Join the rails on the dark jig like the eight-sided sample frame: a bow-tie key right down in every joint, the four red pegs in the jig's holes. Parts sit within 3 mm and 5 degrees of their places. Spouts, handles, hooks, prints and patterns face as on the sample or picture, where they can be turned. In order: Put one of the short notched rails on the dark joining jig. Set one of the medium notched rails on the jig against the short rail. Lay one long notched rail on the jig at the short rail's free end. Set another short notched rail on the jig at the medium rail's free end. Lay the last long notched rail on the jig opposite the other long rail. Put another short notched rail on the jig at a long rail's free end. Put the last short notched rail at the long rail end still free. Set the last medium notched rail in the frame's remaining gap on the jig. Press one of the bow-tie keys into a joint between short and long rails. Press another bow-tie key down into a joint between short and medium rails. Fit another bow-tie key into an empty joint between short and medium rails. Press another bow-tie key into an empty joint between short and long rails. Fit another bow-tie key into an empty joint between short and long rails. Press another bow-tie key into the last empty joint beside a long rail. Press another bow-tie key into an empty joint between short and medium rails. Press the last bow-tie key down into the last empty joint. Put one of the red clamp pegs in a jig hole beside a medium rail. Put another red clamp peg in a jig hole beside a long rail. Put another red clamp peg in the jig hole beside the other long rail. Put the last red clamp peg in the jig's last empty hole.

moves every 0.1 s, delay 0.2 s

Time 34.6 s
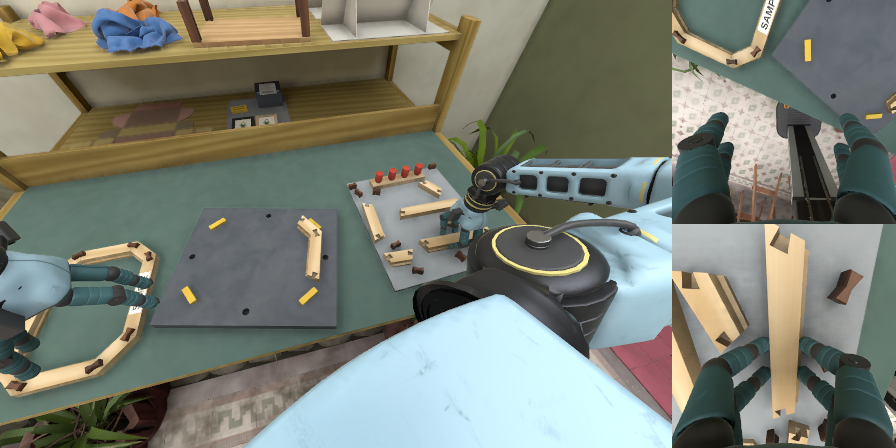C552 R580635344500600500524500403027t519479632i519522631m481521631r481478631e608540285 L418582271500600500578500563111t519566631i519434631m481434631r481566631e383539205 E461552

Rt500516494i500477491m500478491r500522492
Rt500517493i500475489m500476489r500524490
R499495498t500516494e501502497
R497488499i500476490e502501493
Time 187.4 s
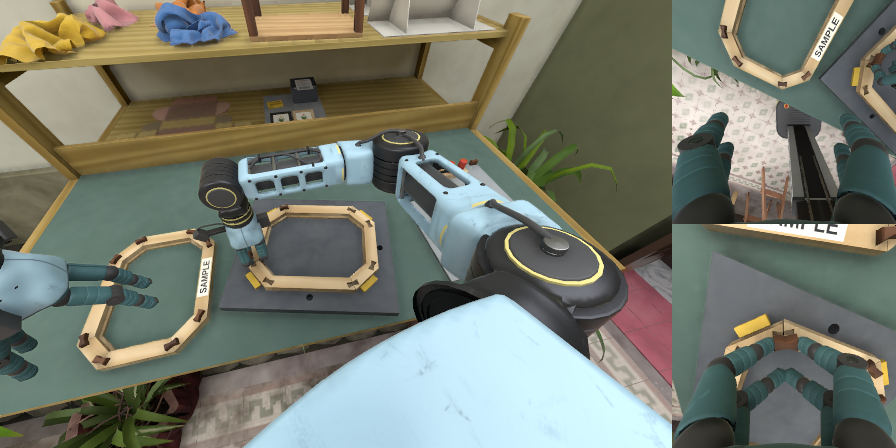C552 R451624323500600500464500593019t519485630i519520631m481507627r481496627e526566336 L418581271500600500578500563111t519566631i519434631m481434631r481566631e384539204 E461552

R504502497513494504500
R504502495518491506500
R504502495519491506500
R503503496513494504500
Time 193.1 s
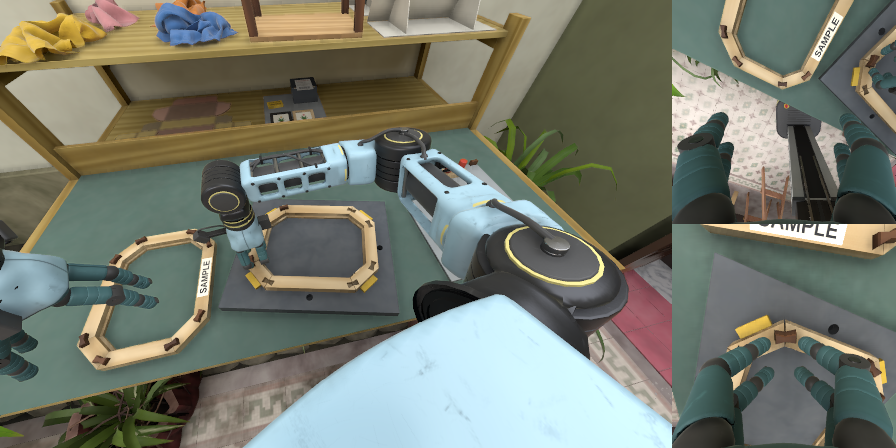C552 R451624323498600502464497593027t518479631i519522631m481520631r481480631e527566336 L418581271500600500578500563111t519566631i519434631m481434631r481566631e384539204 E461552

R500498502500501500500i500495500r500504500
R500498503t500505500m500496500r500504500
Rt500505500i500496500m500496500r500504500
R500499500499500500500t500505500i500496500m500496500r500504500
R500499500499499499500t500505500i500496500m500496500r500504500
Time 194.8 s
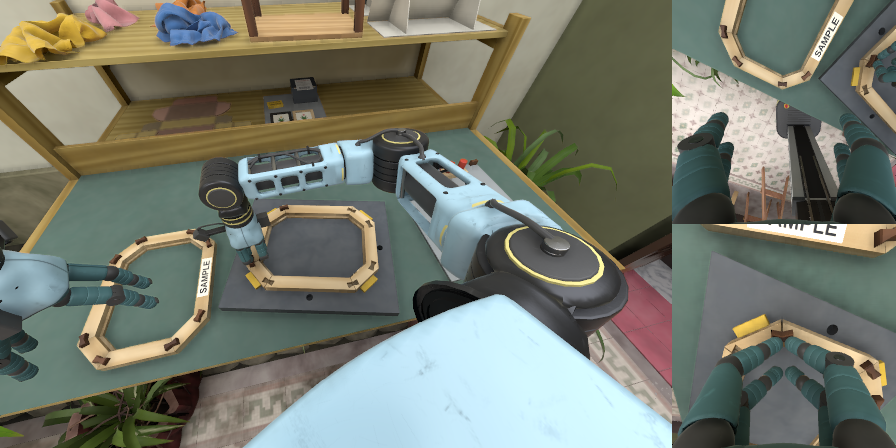C552 R451625324500600500464500593002t518491631i519509631m481509631r481491631e526566336 L418581271500600500578500563111t519566631i519434631m481434631r481566631e384539204 E461552

R501509499
R501509499
R501510499t500499501
R501513499i500501501
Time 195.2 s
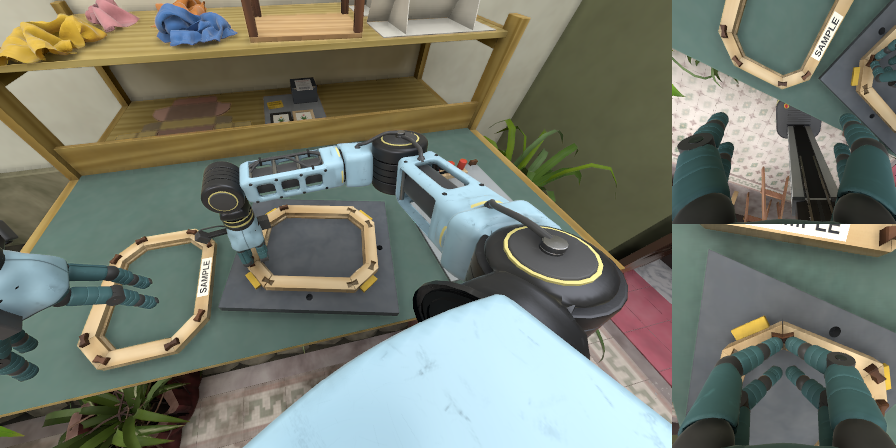C552 R450626324499600500464500593002t518491631i519509631m481509631r481490631e526567336 L418581271500600500578500563111t519566631i519434631m481434631r481566631e383539205 E461552

R501514500t501498501
R501516500
R501517500t501497502
R501518500t501497502i500500502
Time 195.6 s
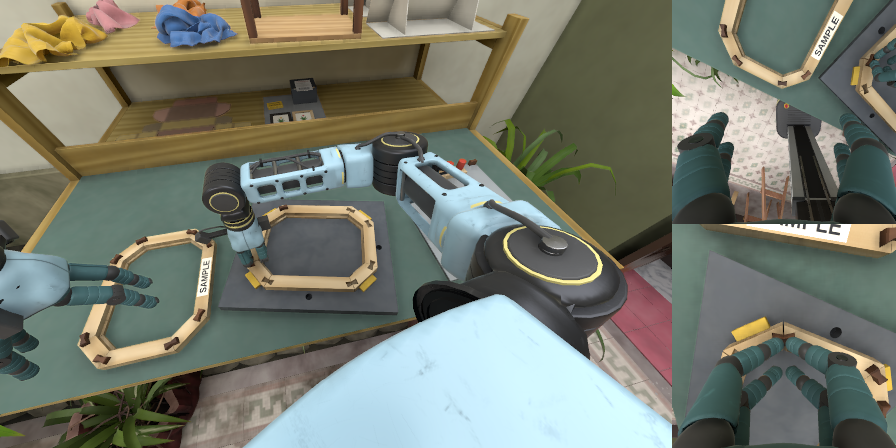C552 R450627324498600500464499593002t518492630i519510630m481509631r481490631e526567336 L418581272500600500578500563111t519566631i519434631m481434631r481566631e383539206 E461552

R500501501500500499500t501496503
hold
R500501501500500498500
Ri500502502
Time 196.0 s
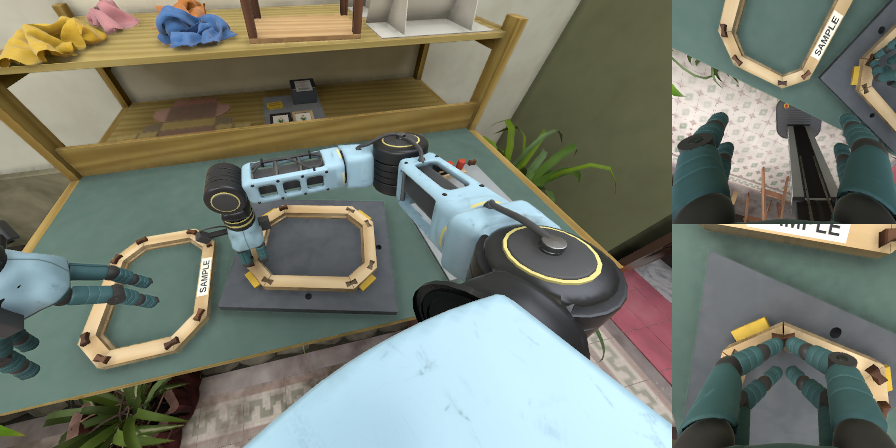C552 R450626324497600500464499593001t518491631i519509631m481509631r481490631e526567336 L418581272500600500578500563111t519566631i519434631m481434631r481566631e383539205 E461552

Ri500501501
Ri500500499
R502502498
R502497498500500499500
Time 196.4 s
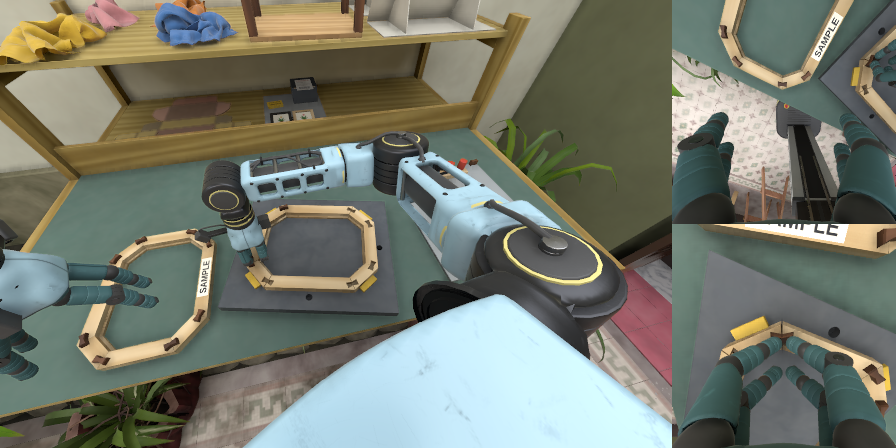C552 R450626324499600500464500593003t519491631i519510632m481509631r481490631e526567336 L418581271500600500578500563111t519566631i519434631m481434631r481566631e383539205 E461552

R502491499
R501483499t500497501 L501500499
R501478499t500501499
R501481499
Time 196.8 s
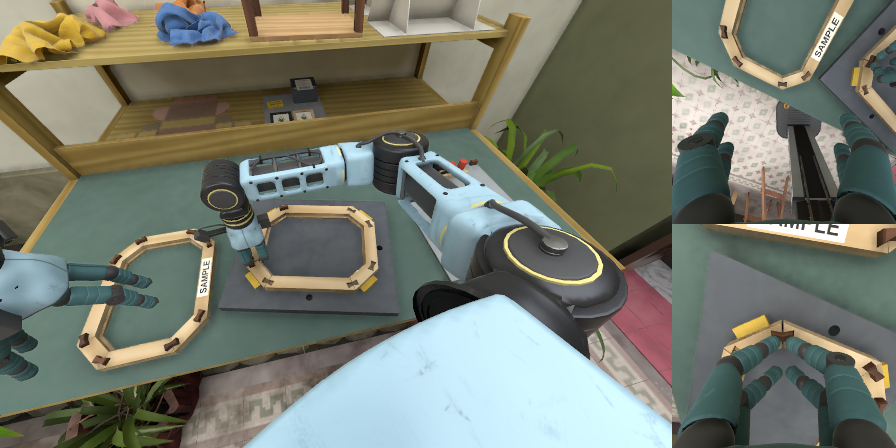C552 R451623323499600500464500593005t519488633i519510631m481509631r481490631e527566336 L418581271500600500578500563111t519566631i519434631m481434631r481566631e384539204 E461552

R501487499
R501494500t499501499
hold
R501499500
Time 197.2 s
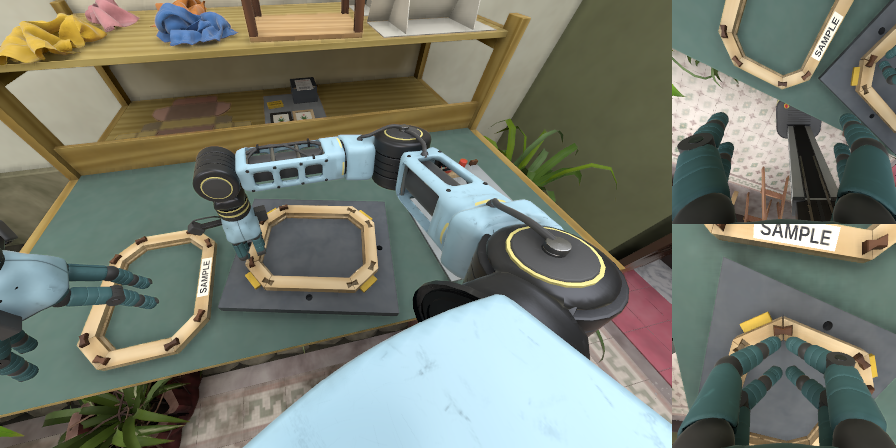C552 R451618323499600500464500593004t519490631i519510631m481509631r481490631e526564336 L418581271500600500578500563111t519566631i519434631m481434631r481566631e384539204 E461552

hold
hold
R506499501t500488500i500512500m500512500r500488500
R514498503t500487500i500513500m500514500r500487500
R530498508500499500500i500511500
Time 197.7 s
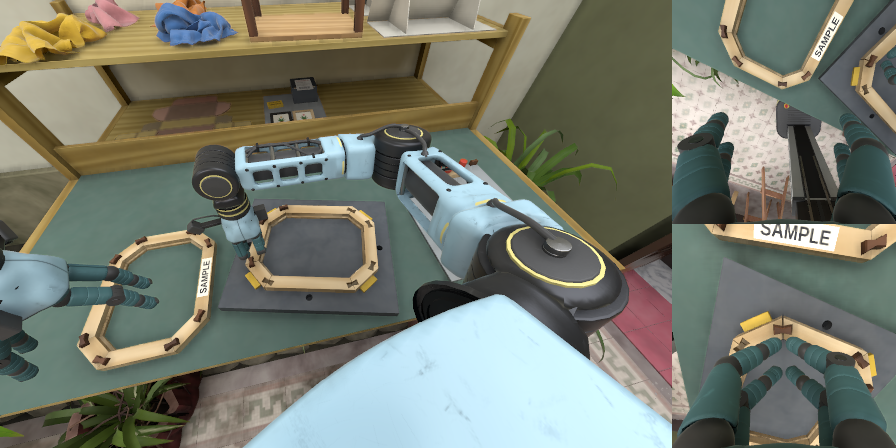C552 R451618324500600500464500593008t518488631i519512631m481512632r481488631e527564336 L418581271500600500578500563111t519566631i519434631m481434631r481566631e384539204 E461552

R546499512500498500500
R558499515500498499500e555495504
R565499517500497499500e562493500
R568499516e566490495
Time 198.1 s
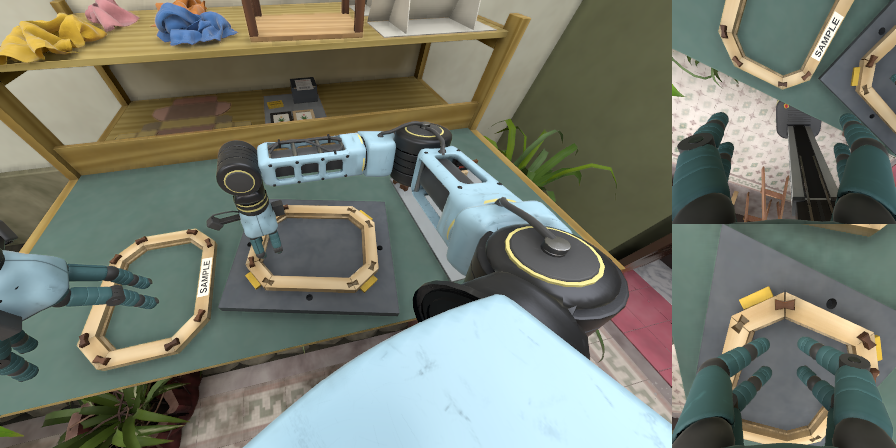C552 R464618327499600500462500593029t518477631i519522631m481523631r481478631e540564338 L418581271500600500578500563111t519566631i519434631m481434631r481566631e384539204 E461552

R569500515500497499500
R569499514500497499500
R569499513500497499500
R569499512500497499500
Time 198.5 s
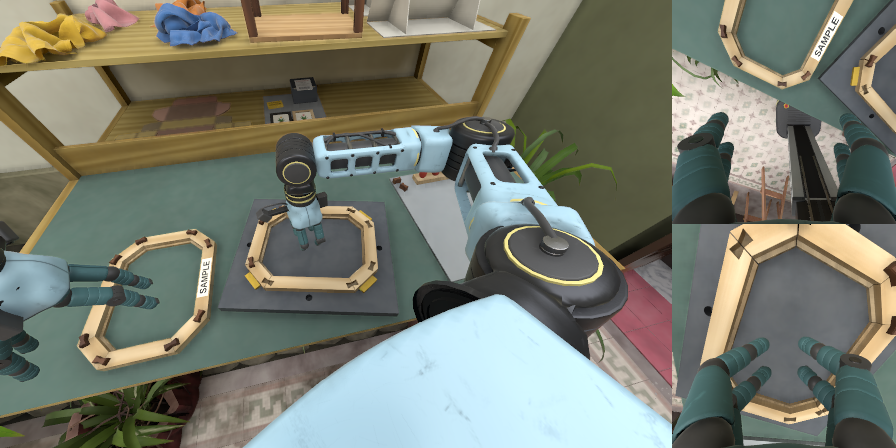C552 R487618333499600500459499591029t518477631i519523631m481523631r481478631e564560335 L418581271500600500578500563111t519566631i519434631m481434631r481566631e383539204 E461552

R569499511
R569499509500497499500
R569499508
R569499507500497499500
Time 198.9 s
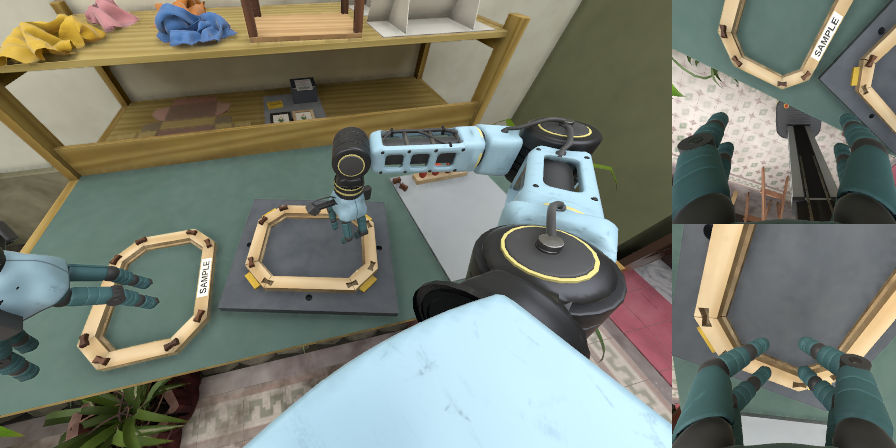C552 R510618338499600501456499590029t518477631i519523631m481523631r481478631e585555323 L418581271500600500578500563111t519566631i519434631m481434631r481566631e383539204 E461552

R570499507500497499500
R570499505500497499500e534482446
R570499504e529485445
R569499502500498499500
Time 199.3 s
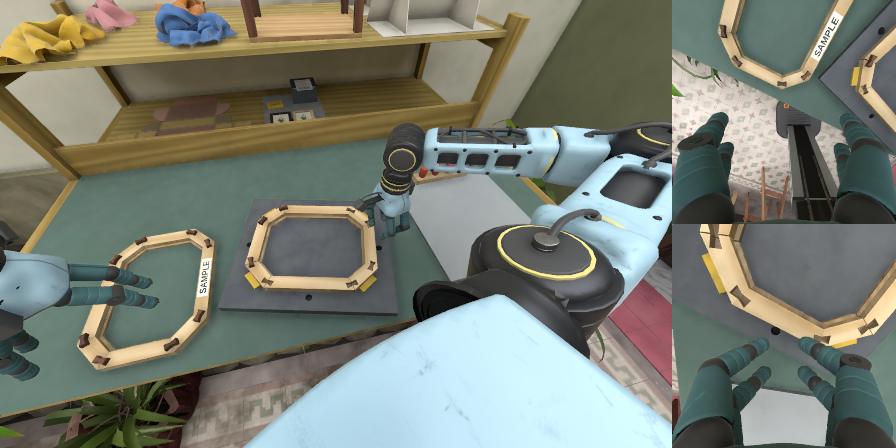C552 R534617341499600501453499588029t518477631i519523631m481523631r481478631e601547305 L418581271500600500578500563111t519566631i519434631m481434631r481566631e383539204 E461552

R569499501500497499500
R569499500500497499500
R569499500500497499500
R570499499e505493460
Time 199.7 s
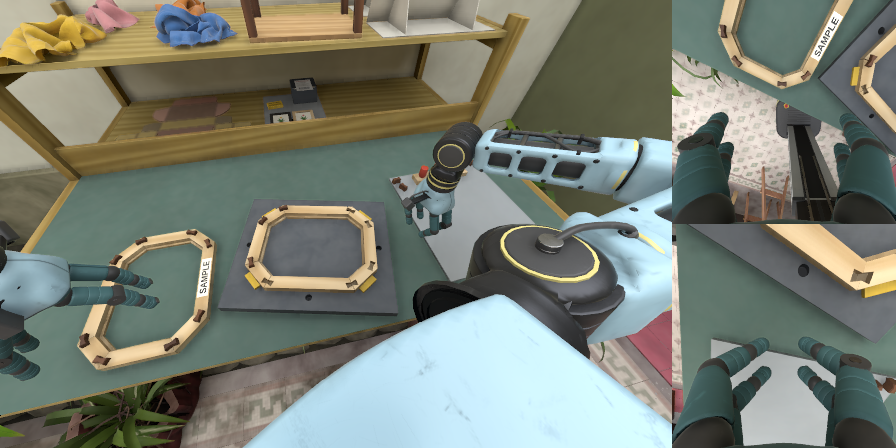C552 R558618342499600500450499587029t518477631i519523631m481523631r481477631e608543287 L418582271500600500578500563111t519566631i519434631m481434631r481566631e383539205 E461552

R569499497500498499500e503496464
R569499496500497499500
R569499495500497499500
R569499494500497499500
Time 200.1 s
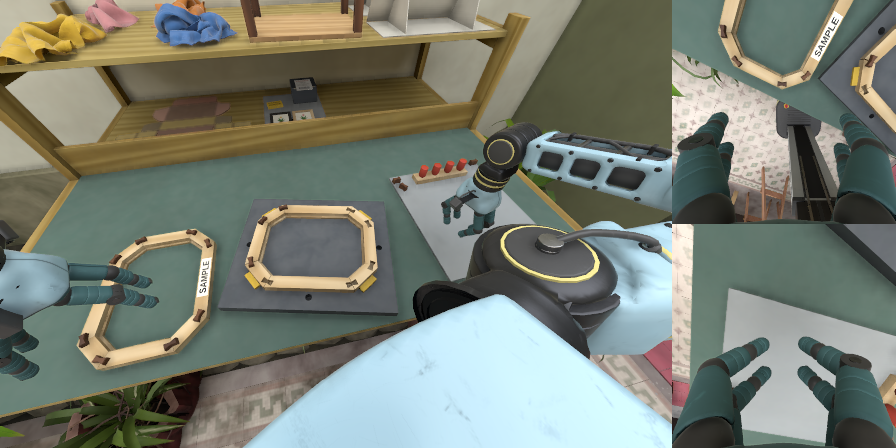C552 R582617342500600500448500585029t518477631i519523631m481523631r481477631e609540273 L418581271500600500578500563111t519566631i519434631m481434631r481566631e383539205 E461552

R568500493500497499500
R566504492
R562509492500498499500e501508492
R552517492500498499500
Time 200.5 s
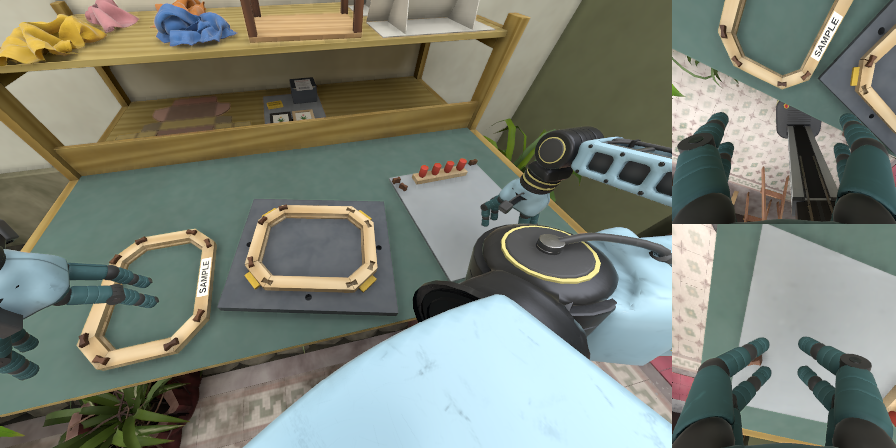C552 R605618340500600500445500583029t518477631i519523631m481523631r481477631e609540267 L418581271500600500578500563111t519566631i519434631m481434631r481566631e383539205 E461552

R539523494
R524521496
R512514498
R504507498
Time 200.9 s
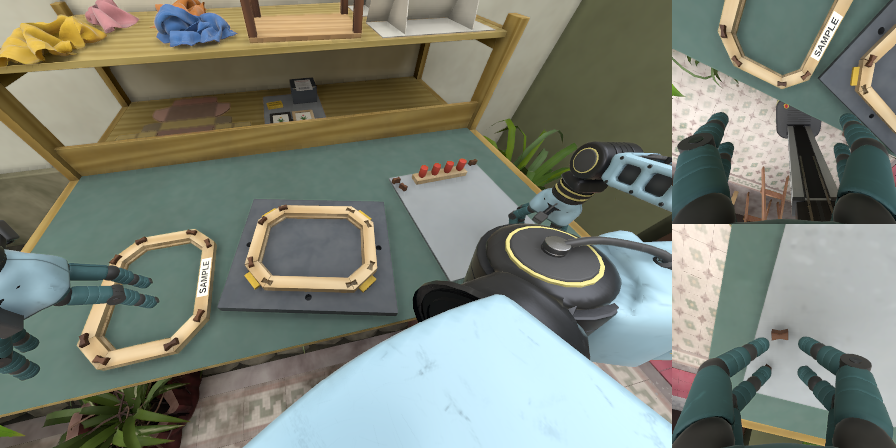C552 R620624338500600500443500582029t518477631i519523631m481523631r481477631e609544267 L418581271500600500578500563111t519566631i519434631m481434631r481566631e383539205 E461552

R501502499
hold
hold
hold
hold
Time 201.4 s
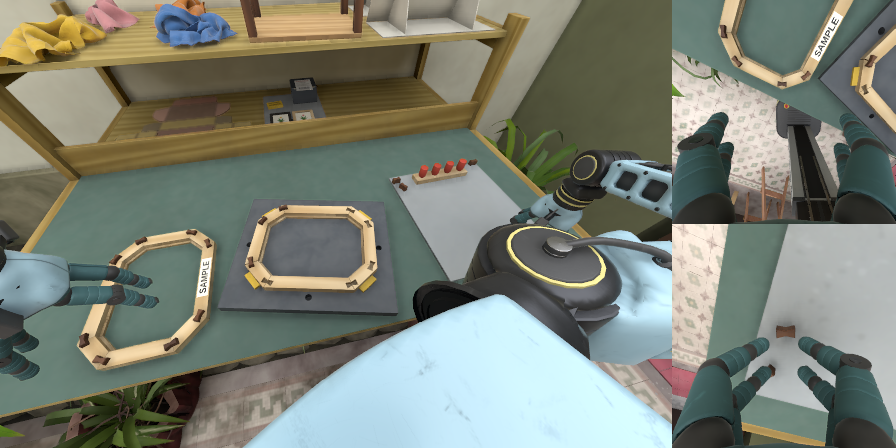C552 R622626338500600500443500582029t518477631i519523631m481523631r481477631e610544267 L418581271500600500578500563111t519566631i519434631m481434631r481566631e383539205 E461552

R499499498
R498499498
hold
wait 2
R500506499
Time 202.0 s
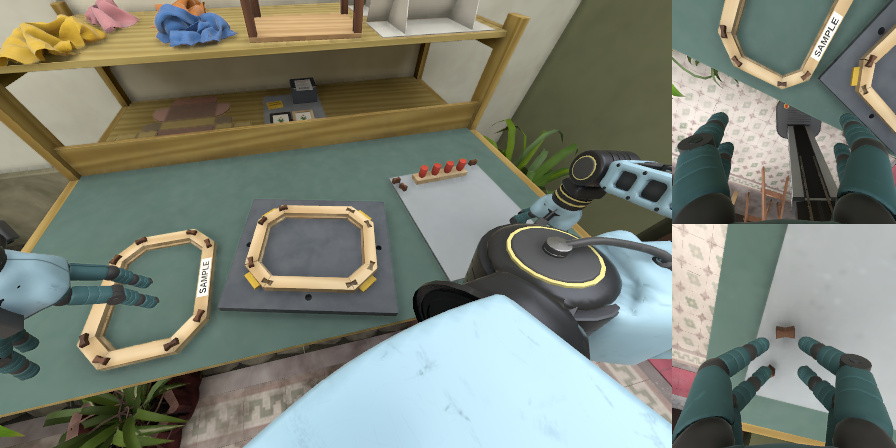C552 R621626338500600500443500582029t518477631i519523631m481523631r481477631e610544267 L418581271500600500578500563111t519566631i519434631m481434631r481566631e383539205 E461552

R499513500500499501500
R499518500
R499519501
R500515500
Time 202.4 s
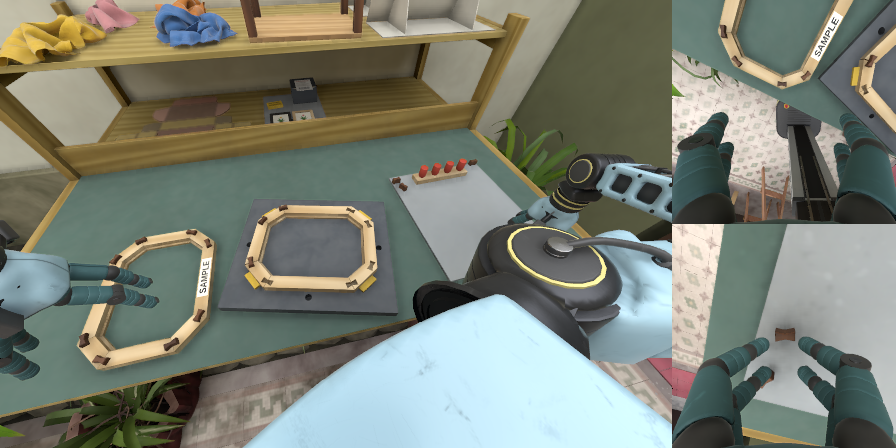C552 R621630338500600500443500582029t518477631i519523631m481523631r481477631e610545269 L418581271500600500578500563111t519566631i519434631m481434631r481566631e383539205 E461552

R500510499
hold
hold
R499500498
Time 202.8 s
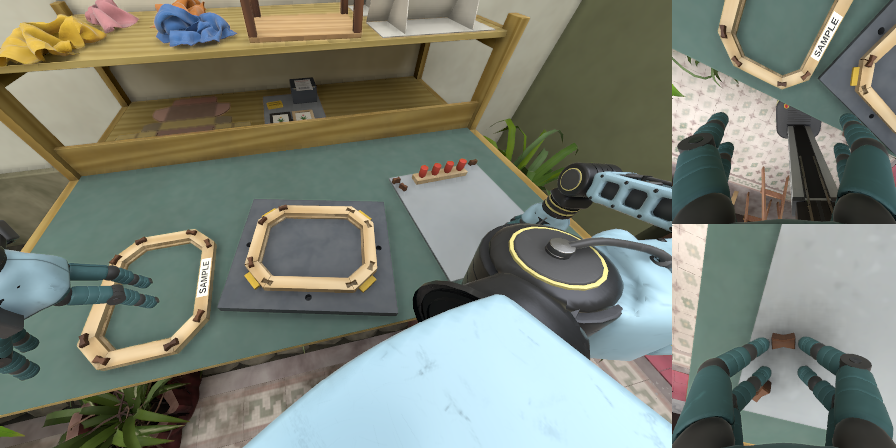C552 R621634338499600500443500582029t518477631i519523631m481523631r481477631e610547270 L418581271500600500578500563111t519566631i519434631m481434631r481566631e383539205 E461552

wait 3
R500499499t500504500i500495500m500494500r500506500
hold
Rt500504500i500495500m500494500r500506500
Rm500494500r500505500
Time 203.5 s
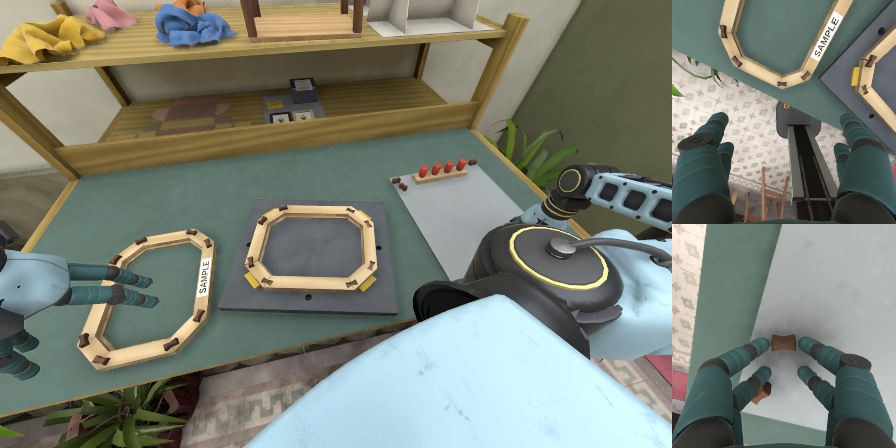C552 R621635338500600500443500582025t518479631i519521631m481521631r481480631e610547270 L418581271500600500578500563111t519566631i519434631m481434631r481566631e383539205 E461552

Rt500505498i500491497m500492497r500508497
Rt500510496i500483493m500485493r500515493
Rt500514494i500477489m500481490r500519490
Ri500478490m500486493
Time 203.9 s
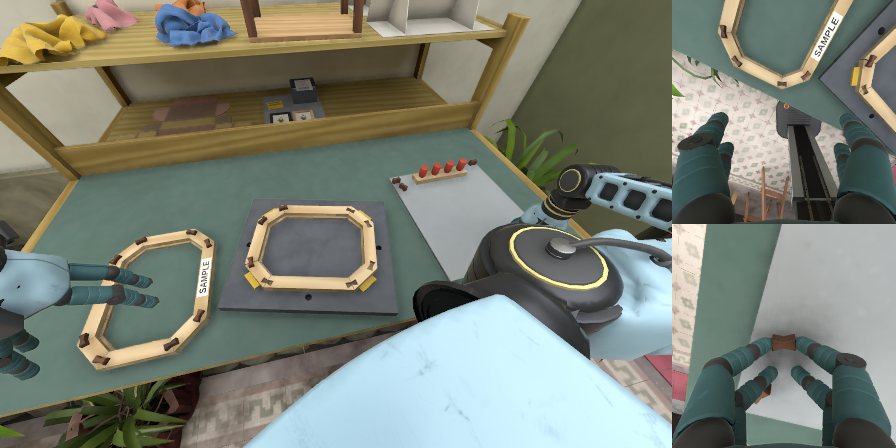C552 R621635338499600500443500582021t518481631i519518631m481513630r481488630e610547270 L418581271500600500578500563111t519566631i519434631m481434631r481566631e383539205 E461552

Rt500514495i500477490m500489495r500511495
hold
R499495499
R497488499
R490475501501499500500
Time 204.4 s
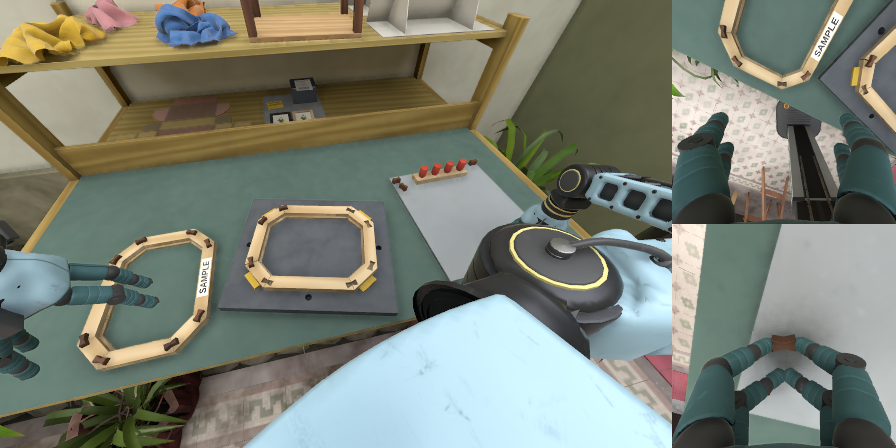C552 R621635338499600500443500582019t518482630i519517631m481506627r481495627e610547270 L418581271500600500578500563111t519566631i519434631m481434631r481566631e383539205 E461552

R480459504501497500500
R469454507500495500500e498486494
R460459510500494500500e499491500
R454473512500494500500
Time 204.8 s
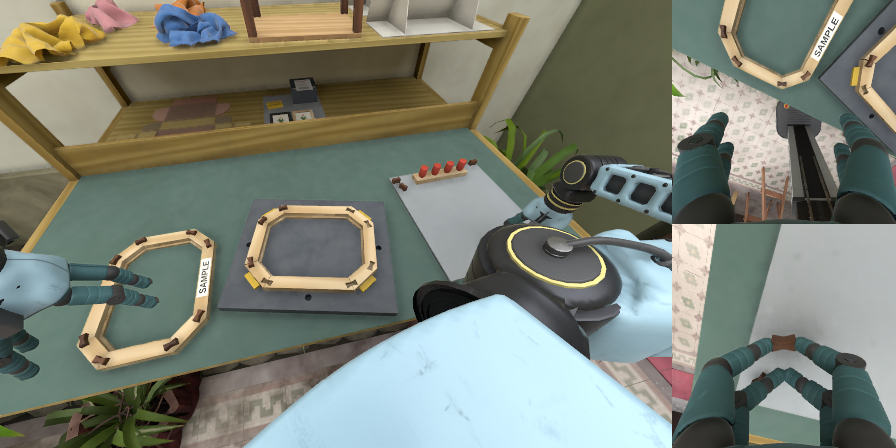C552 R617625340500600501441499581019t518482630i519517631m481506627r481495627e609542267 L418581271500600500578500563111t519566631i519434631m481434631r481566631e383539205 E461552

R452486513500493500500
R451495513500493500500
R451498513500493500500
R452499513500493501500
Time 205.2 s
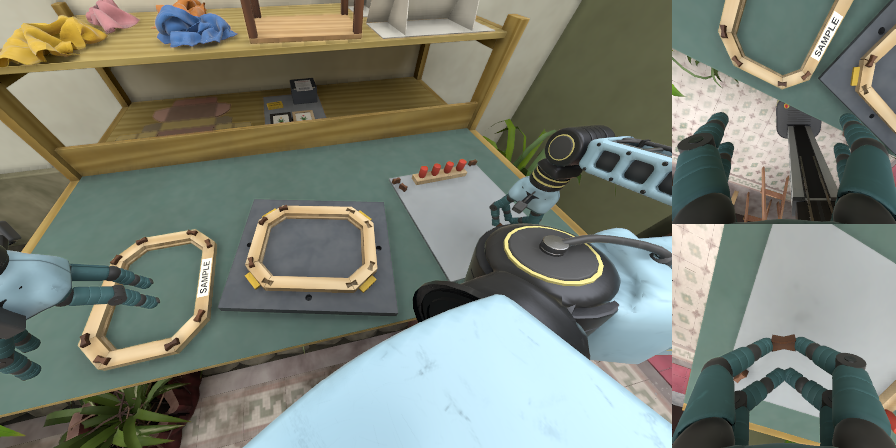C552 R602617344500600501435500576019t518482630i519517631m481506627r481495627e609541271 L418582271500600500578500563111t519566631i519434631m481434631r481566631e383539205 E461552

R452499512500493501500
R452499512500493501500
R452499512500493500500e497508528
R451499512500493500500
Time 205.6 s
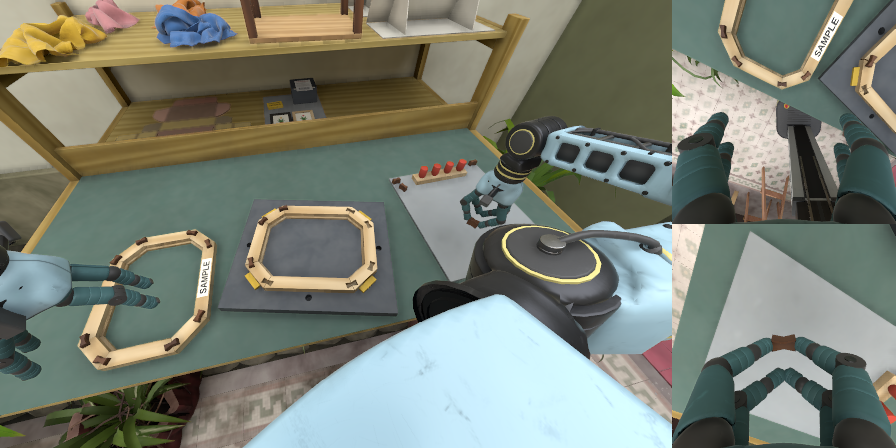C552 R585617349500600500429500570019t518482630i519517631m481506627r481495627e609542280 L418582271500600500578500563111t519566631i519434631m481434631r481566631e383539205 E461552

R451499513500493501500
R451499513500493501500
R452499512500493501500
R452499512501493500500
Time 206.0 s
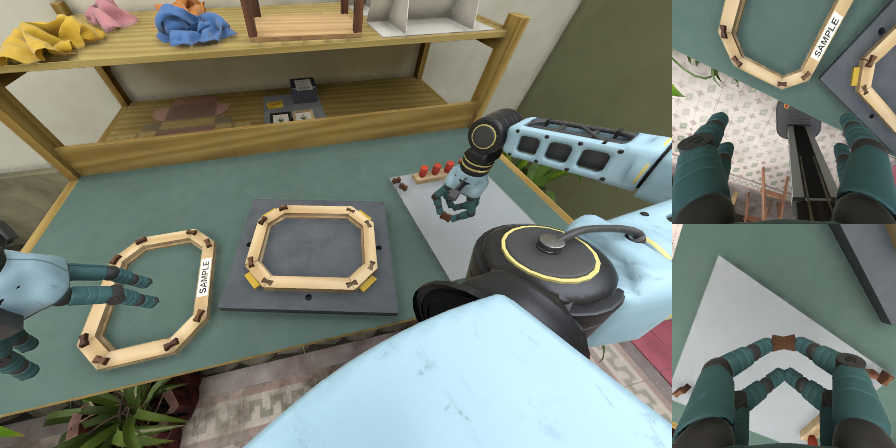C552 R568616353500600500423500564019t518482630i519517631m481506627r481495627e607544291 L418581271500600500578500563111t519566631i519434631m481434631r481566631e383539205 E461552

R452499512501493500500
R452499513501493501500
R451499513500493501500
R451499513500493501500
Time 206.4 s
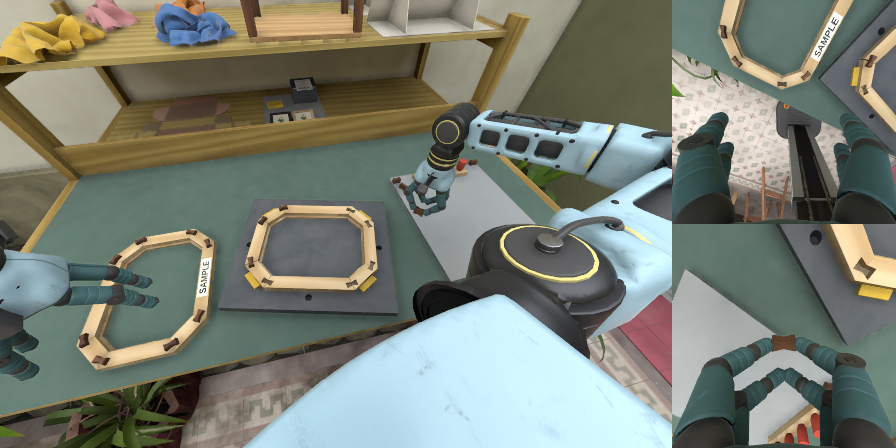C552 R552616358501600500418500558019t518482630i519517631m481506627r481495627e601547304 L418581271500600500578500563111t519566631i519434631m481434631r481566631e383539205 E461552

R452499512500493500500
R452499512501493500500
R452499512501493500500
R452501512501493501500
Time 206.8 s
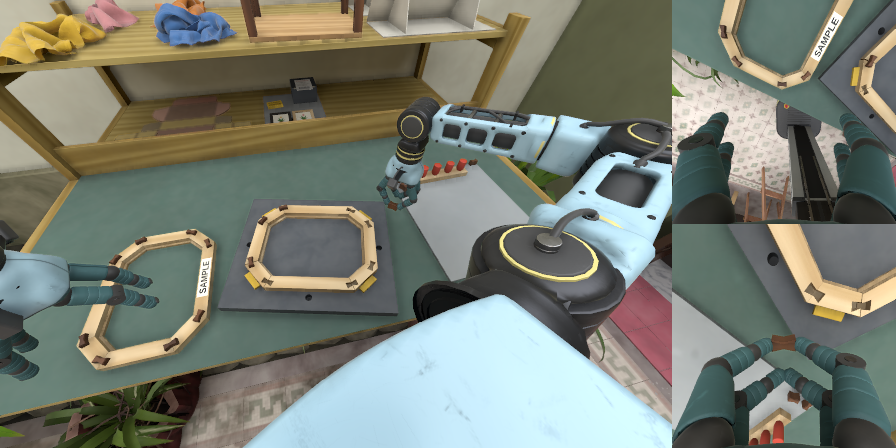C552 R535616363500600499414501551019t518482630i519517631m481506627r481495627e593552317 L418581271500600500578500563111t519566631i519434631m481434631r481566631e383539204 E461552

R454504511501494501500
R460510510501494501500
R468518507
R478520505500497500500e479507513
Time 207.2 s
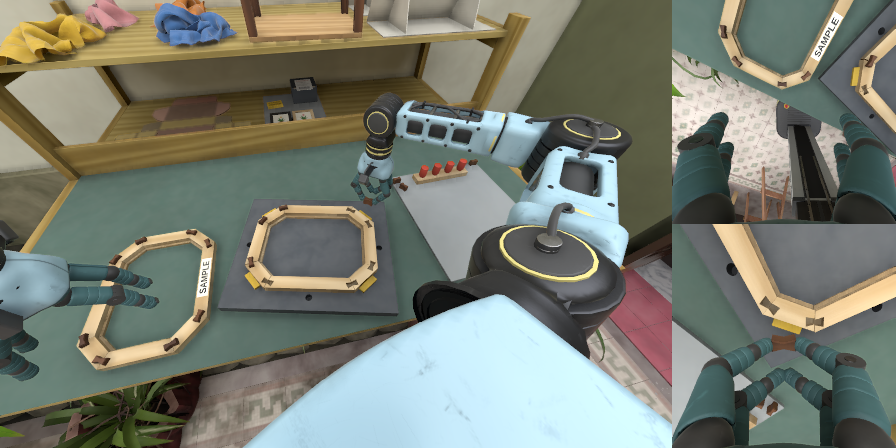C552 R519617367500600500410500544019t518482630i519517631m481506627r481495627e581556326 L418581271500600500578500563111t519566631i519434631m481434631r481566631e383539204 E461552

R488516502
R494508501
hold
hold
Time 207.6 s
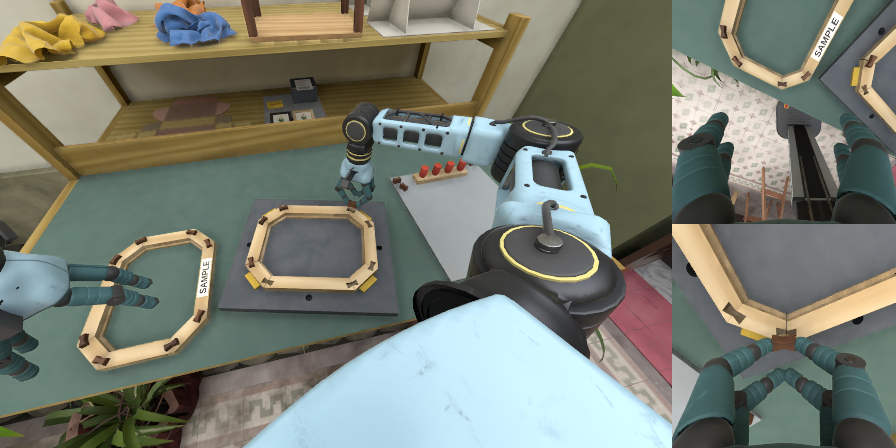C552 R511623369500600499409500540019t518482630i519517631m481506627r481495627e576558330 L418581271500600500578500563111t519566631i519434631m481434631r481566631e383539204 E461552

hold
R499501499498500494500
R497502500495501487500
R496503501493501482500
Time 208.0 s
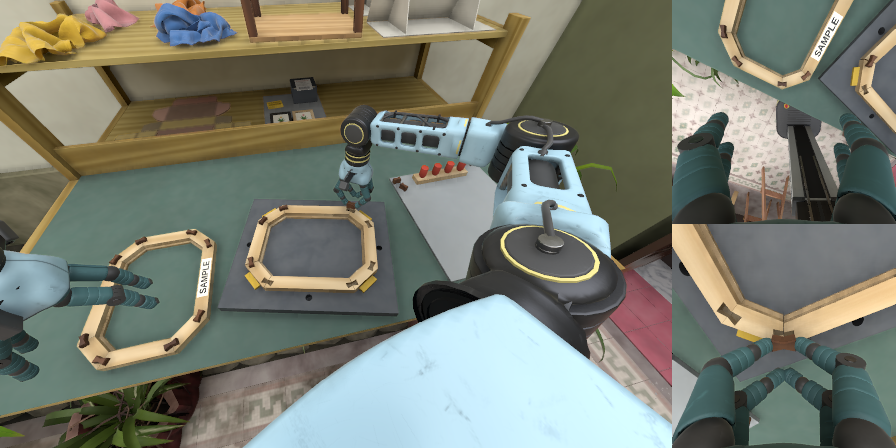C552 R511624369501600499409502540019t518482630i519517631m481506627r481495627e575559330 L418581271500600500578500563111t519566631i519434631m481434631r481566631e383539204 E461552

R495503501493501482500
R497503500495501487500
R499503499
R500504499
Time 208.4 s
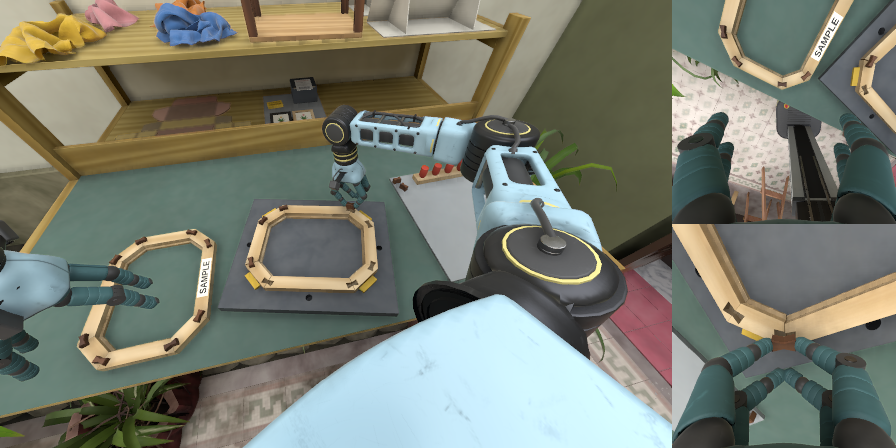C552 R510625370521597491411523541019t518482630i519517631m481506627r481495627e564561335 L418582271500600500578500563111t519566631i519434631m481434631r481566631e384539204 E461552

R501504498
R500503497
R500501497
hold
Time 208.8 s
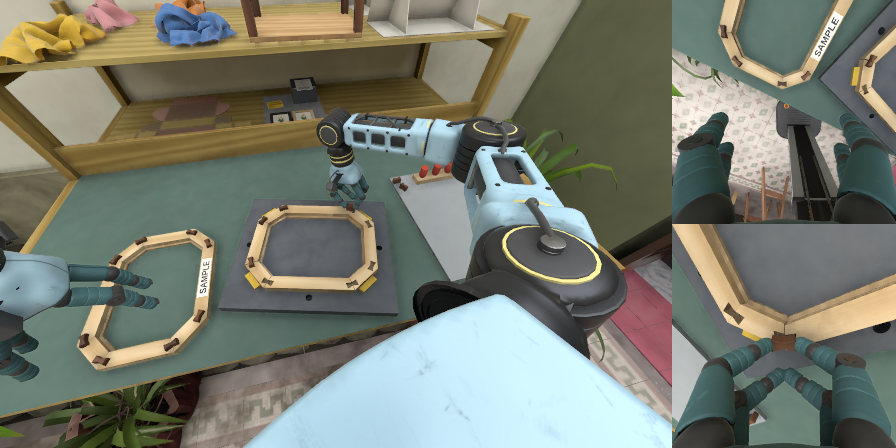C552 R510627370523597490412525541019t518482630i519517631m481506627r481495627e562562335 L418581271500600500578500563111t519566631i519434631m481434631r481566631e383539204 E461552

hold
R501496498
R501491499501500501500
R502482499503500506500
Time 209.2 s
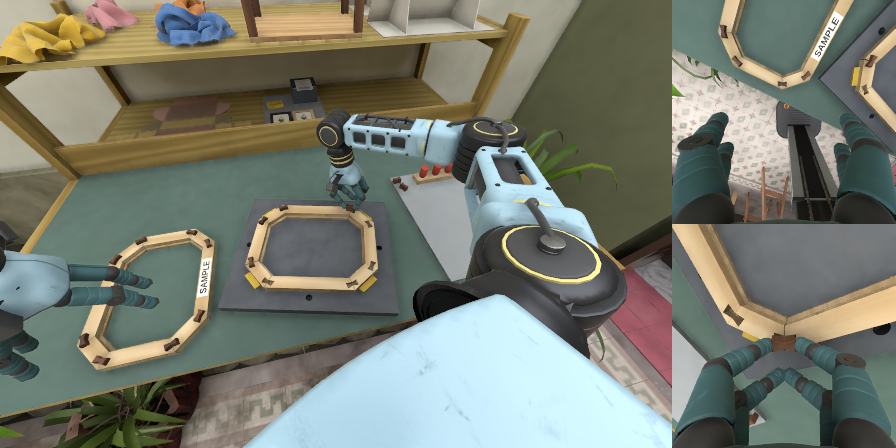C552 R510627369523597490412525541019t518482630i519517631m481506627r481495627e562562335 L418581271500600500578500563111t519566631i519434631m481434631r481566631e383539204 E461552

R503475498506500513500
R504471497508500518500
R505470496508500519500
R504473497506500513500
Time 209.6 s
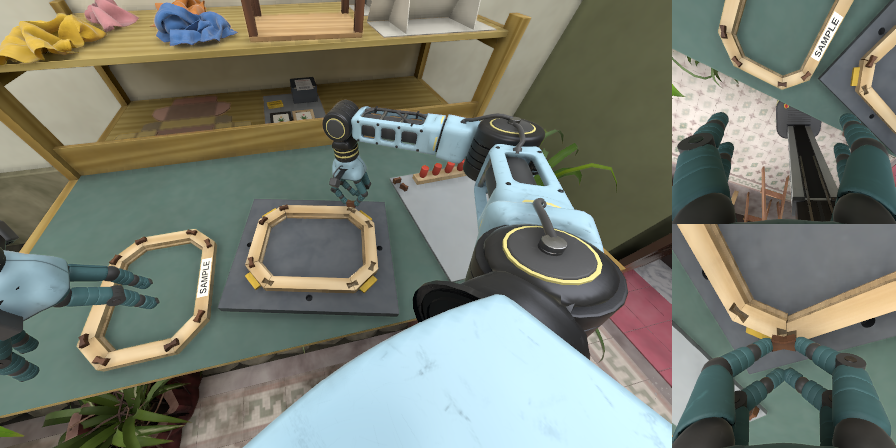C552 R511620369511599496410511542019t518482630i519517631m481506627r481495627e571559332 L418581271500600500578500563111t519566631i519434631m481434631r481566631e383539204 E461552

R502478498
R500489499
R499502499
R499521499
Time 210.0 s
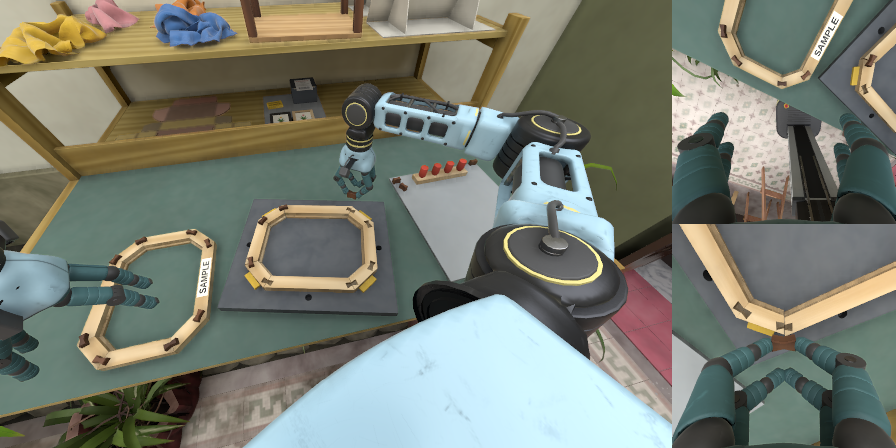C552 R511612369499600501409499542019t518482630i519517631m481506627r481495627e577556329 L418581271500600500578500563111t519566631i519434631m481434631r481566631e383539204 E461552

R500536499
R501534499
R501523498
R501511499
